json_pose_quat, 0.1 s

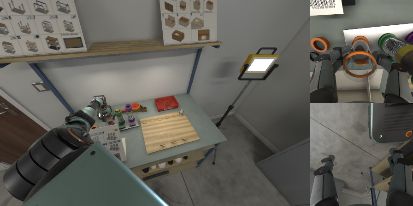R 74 -277 641, 14 -4 -99, 5 100 -4, 126, tips 0 -75 146, 12 74 147, -12 74 147. L 352 713 955, 0 0 -100, 70 -71 0, 52, tips 0 35 145, 12 -34 146, -12 -34 147. Base. Head 35 43. Camera 119 50 1699, 60 42 -69, 57 -82 0
{"right": {"position": [0.074, -0.277, 0.641], "rotation": [0.070, 0.022, 0.997, -0.020], "gripper": 0.126, "thumb": [0.000, -0.075, 0.146], "index": [0.012, 0.074, 0.147], "middle": [-0.012, 0.074, 0.147]}, "left": {"position": [0.352, 0.713, 0.955], "rotation": [0.001, 0.926, 0.378, -0.001], "gripper": 0.052, "thumb": [0.000, 0.035, 0.145], "index": [0.012, -0.034, 0.146], "middle": [-0.012, -0.034, 0.147]}, "base": [0.000, 0.000, 0.000], "head": [0.612, 0.755]}

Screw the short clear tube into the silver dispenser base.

{"left": {"position": [0.352, 0.714, 0.956], "rotation": [0.002, 0.796, 0.605, -0.001], "gripper": 0.053, "thumb": [0.000, 0.035, 0.146], "index": [0.012, -0.034, 0.147]}, "head": [0.610, 0.755]}
